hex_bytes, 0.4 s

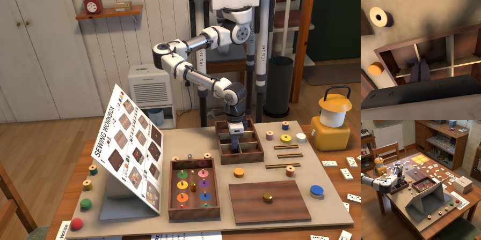R 140 737 896, 0 100 0, -1 0 100, 3. Base. Camera 789, -5 56 83, 100 9 0

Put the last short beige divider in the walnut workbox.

800800800800800800DFF800800800
